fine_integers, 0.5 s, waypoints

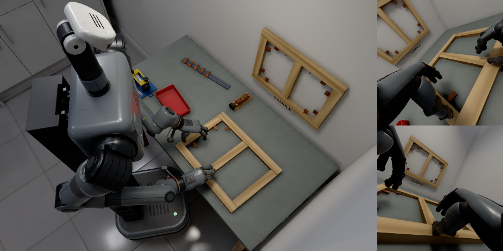R 346 -96 45, 61 29 -74, 77 -1 64, 24, tips 17 27 124, 25 67 124, 6 67 124, -13 40 67. L 315 68 65, 3 -4 -100, -100 -3 -3, 78, tips 17 1 124, 28 -94 125, 6 -94 125, -13 -40 67. Base. Camera 251 -516 1226, 4 49 -87, 99 -16 -5
34610,-9554,4488,18166,19906,9679,2425,1686,2668,12356,2538,6738,12433,560,6749,12416,-1310,4026,6687,31535,6784,6467,22453,-21845,854,7838,1668,112,12358,2786,-9369,12484,560,-9383,12482,-1311,-4027,6654,0,0,0

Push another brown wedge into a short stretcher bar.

34614,-9640,4035,18191,19917,9616,3672,1493,1374,12445,2521,6756,12437,560,6765,12422,-1312,4026,6704,31528,7281,6425,18238,-25561,394,7854,1683,118,12360,2836,-9391,12482,560,-9412,12481,-1343,-4008,6611,5,2,2
